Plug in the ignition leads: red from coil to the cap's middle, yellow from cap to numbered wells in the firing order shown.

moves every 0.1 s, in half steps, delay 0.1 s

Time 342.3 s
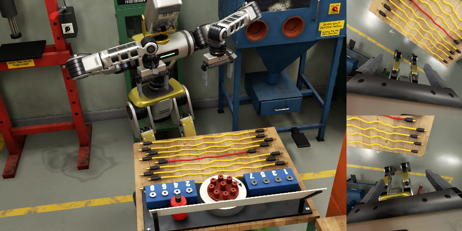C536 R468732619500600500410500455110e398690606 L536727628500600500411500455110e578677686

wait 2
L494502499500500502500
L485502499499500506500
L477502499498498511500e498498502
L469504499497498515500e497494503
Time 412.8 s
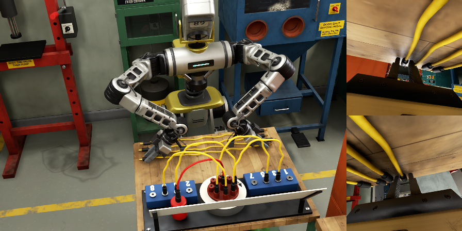C536 R455788578430571493510500400024e435709589 L585788591570571507490500600024e598704608

R500504500500500500476 L500504500500500500476
hold
hold
L500504498
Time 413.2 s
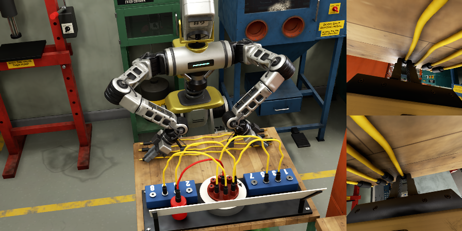C536 R456788578429570493510500400014e435709589 L585788591571571507490500600014e598704608

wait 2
R500500498 L500500498498500502500
R500492498499502496500 L500492498497498505500
R501478496493508487500 L499478496491490512500
R503464495486516474500 L499466496482484520500
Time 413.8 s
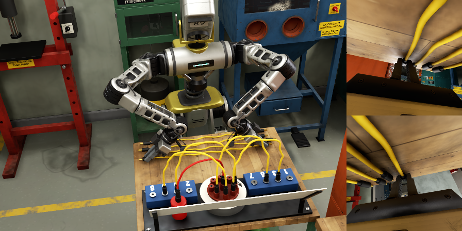C536 R456788578430571493509500400014e434708589 L585788590569572507490501599014e599703609

R509458484479524464500 L498464484474478530500e556464539
R515460468476528458500 L497466470470472538500e562468546
R524458453474530457500 L494466454468470538500
R534456443474530457500 L490466445468470538500
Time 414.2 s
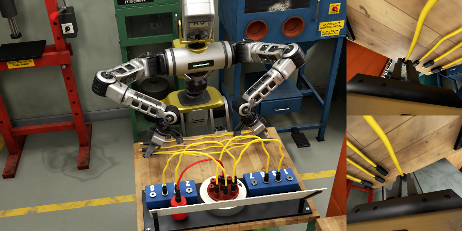C536 R458778573452587491487484402014e422704597 L584779586548588501468516593014e610697616

R547454436476528458500 L486466438468472538500
R556454432476526458500e495488507 L483466432469474536500
R565456432477526460500 L478468429471474533500
R573458432477524462500 L474468430471474533500
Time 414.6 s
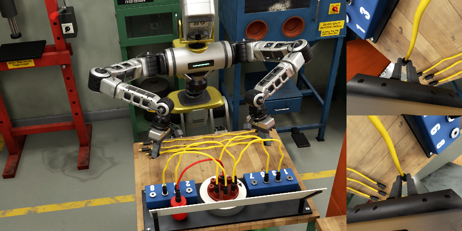C536 R469768558479596482460475412014e417702601 L581772572524596487444525579014e619696623

R581462432479524462500 L472472429471476533500
R583464434479524462500 L470474429471476533500e504508501
R586470437477524462500 L468478431473476533500e502506500
R591476440477524462500 L467480434471476533500
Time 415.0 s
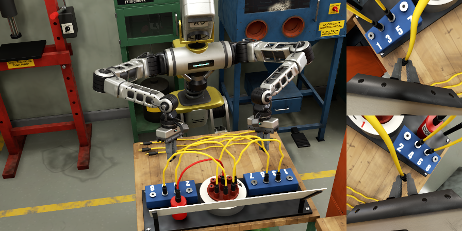C536 R487760544502595468437476426014e422701597 L574766556504595468424523561014e621698624

R593484442477524462500e536504478 L465488436471476533500
R589490441477526462500e540508477 L465494434471474533500
R584496436477526460500e541520474 L463496428471474533500
R575502432477524462500e543526474 L462500424473476533500
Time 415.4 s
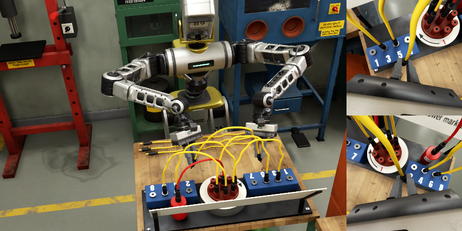C536 R507756531520585451419486443014e431702592 L567763541489584447409513540014e621701623

R559510435480520468500e536528479 L470508429476480528500
R541516444486514474500e533528482 L478514439480484521500
R524516460491508486500 L486514456488492511500
R513512475495504495500 L491510471495496505500
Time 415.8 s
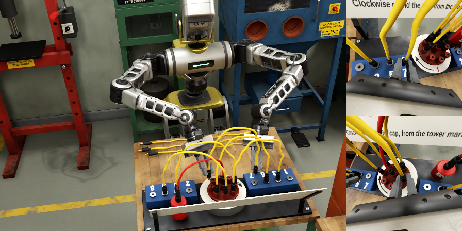C536 R518758517530572438410500456014e439708588 L561765527483572433403501526014e617708618

R505506487 L497506486
R503504493 L497504495
hold
hold
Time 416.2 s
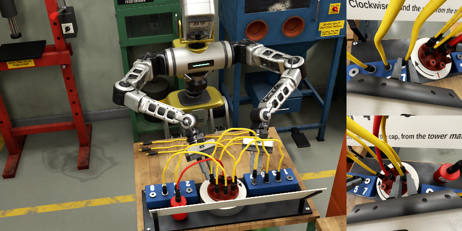C536 R520760515530571436410500457014e442710586 L560766524482571432403500524014e614710615

hold
R500504500 L502504500500502498500
R500508498 L502510500
R500512500 L500514500
R500514500 L500514500
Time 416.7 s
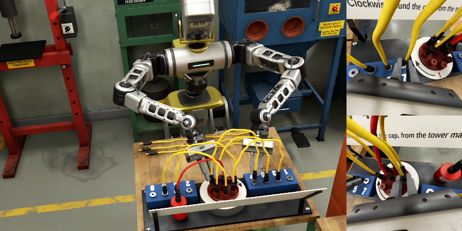C536 R520761514530571436410500457014e442710586 L560768524482571432403500525014e614711615

R498514500 L500514500
R498514500 L500514500
R500512498
hold
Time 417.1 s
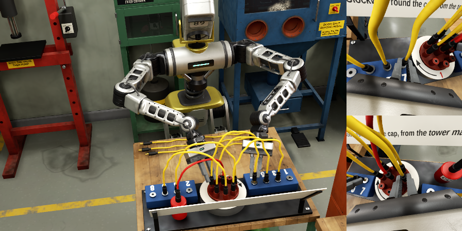C536 R520762515531570436410500457014e442712586 L560769524482570431403500525014e614712615

hold
R500524498504500501500 L500524500
R500542498 L500540500506500499500
R500564498507500505500 L500560500510500498500
R500578498512500506500 L500576500512500497500e483526487
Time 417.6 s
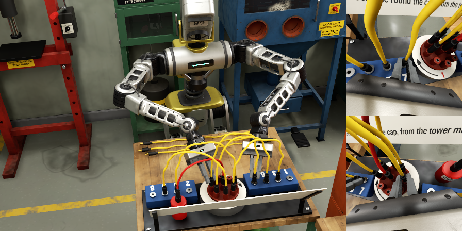C536 R520764515531570436410500457014e442713586 L560771524482570431403501525014e614714615

R500580498 L502576500e483518487
R500566498 L502564500e488518491
R500532498509500504500e504498499 L502532500510500498500e498502498
R500500498505500503500e497482503 L502498500506500499500
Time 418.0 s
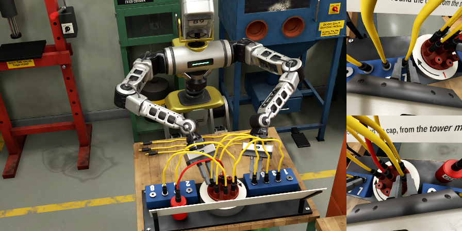C536 R520765515531569435410500457014e443714586 L560772524482569430403500525014e613714614

R500492498e497488503 L500490500503500497500
R500490498e504494499
hold
hold
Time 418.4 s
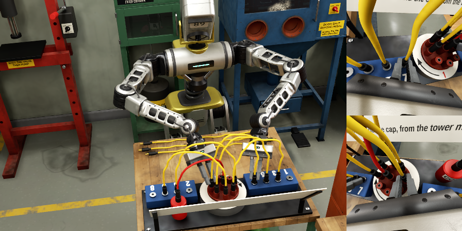C536 R520765514530571437410500457014e442713586 L560772523482571432403500525014e614713615

R498490500498500498510 L502490500498500500510
R498490500498500498507 L502490502498500500507
hold
L498506502
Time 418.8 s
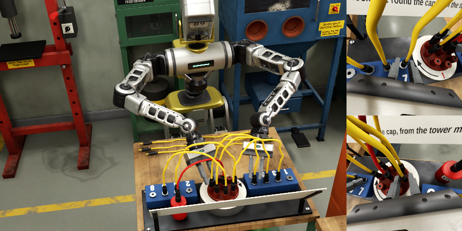C536 R520764514531570436410500457021e442712586 L560770523482570431403500525021e614712615

R500504502 L500506502
R497502507 L502502508
R490496521 L505496523
R481490541 L512490542
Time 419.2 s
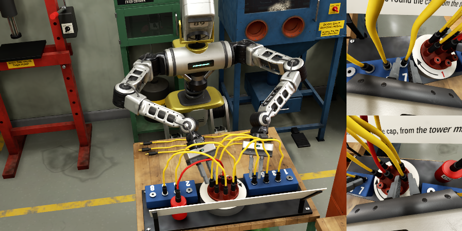C536 R519764515531571436410500457021e441712586 L560771524482571431403500525021e614712615

R469488562504496507500 L517486566505504495500
R459488581510488518500e450468526 L521484585513512485500
R453490584517480531500 L525488591523520474500
R454496578523474540500 L523494583531526464500
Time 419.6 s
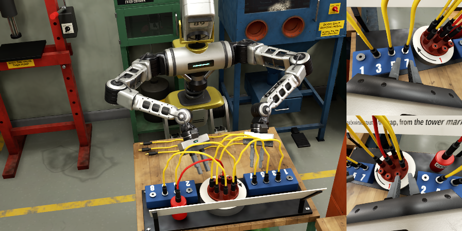C536 R513761528529574440412496453021e432708590 L564768538483574435404504529021e622708622

R455502574527472545503 L521498575534528460503
R455504572527470547500 L521500573536530459500
R453504572527470547500 L523498575536530461500e486462501
R451506573527470545500 L525498574536530461500e483464498
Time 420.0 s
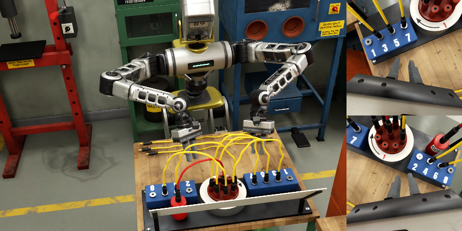C536 R503761544513590459427480434021e429701593 L569767555496590457416520551024e623700625

R446510572527470545500 L525502574536530459500e480470494
R446512572527470547500 L525504572536530459500e475472491
R446512572529470547500 L525504572536530459500
R444514568527470547500e518484496 L526506570534530460500
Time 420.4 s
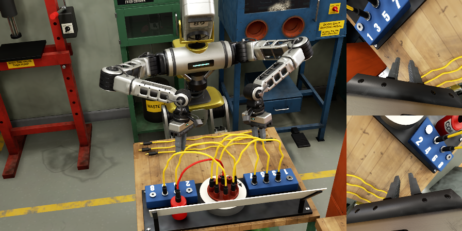C536 R491763560488596477452474416024e430697594 L574767571517597480437526573024e619693625

R445518566527470545500e521490493 L525510566534530461500
R449520563527470545500e526496490 L524512562534528461500
R450524559527472545500e532502487 L523514558534528460500
R452526552527472545500 L522518552534530460500
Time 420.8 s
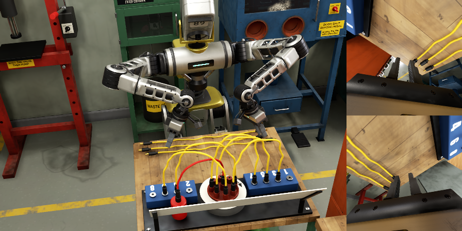C536 R481766573462592488478479405024e435695593 L579768584539592496460521589024e613690621

R457532545524472542500 L518526545533528464500
R462540539521476536500 L517534537528522469500
R472542529514484527500 L512536528519516477500
R486538518507492513500 L506534517509508488500
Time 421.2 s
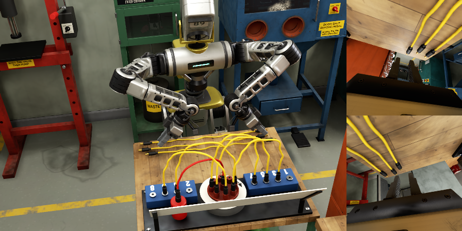C536 R470773585434575493506496400024e442698589 L584774596566575507486503599024e603692614

R495528507503498503500 L502526508
R498516502 L500514502
L500506500
hold
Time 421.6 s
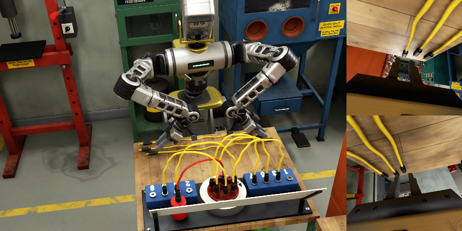C536 R468780587430571493510500400024e445703587 L585780598571570507490500599024e600696611

hold
hold
R481520498 L521518501
R464538496 L537536502500502500500
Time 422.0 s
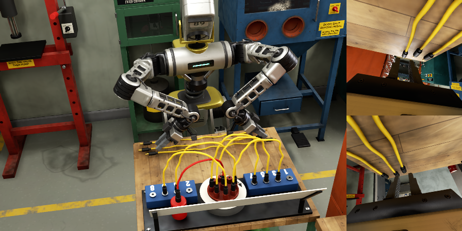C536 R467780587430571493510500400024e445703587 L585780598570571507490500599024e600697611

R469540497 L530540504
R483532498 L515530503
R494520499 L506518501e512524499
L502508500e515522501
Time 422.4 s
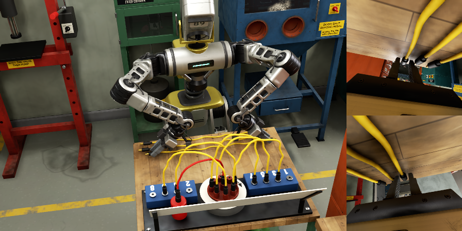C536 R462788586430571493510500400024e441707587 L591788599571571507491500600024e604701611

R500504500 L500504500
hold
hold
R500504500500500500476 L500502500500500502476
hold
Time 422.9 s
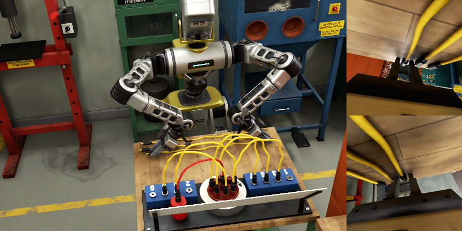C536 R461788586430571493510500400024e442707587 L591788599571571507491500600024e605704611

hold
hold
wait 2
R500500498 L500498500
R500492498499502496500 L500492498498498502500
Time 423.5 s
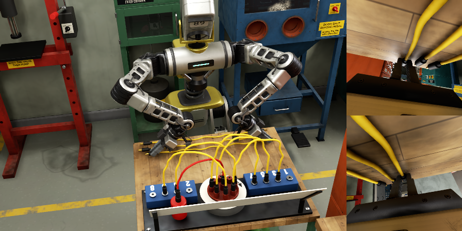C536 R462788587429570493509500400014e442707587 L591788599570571507491500600014e606703612

R501478496493510485500 L499476496491490512500
R503464493486518473500 L498462492479482523500
R507462478477526462500e427466539 L493456479471474533500
R512464460473530455500e423472548 L485458460468470540500
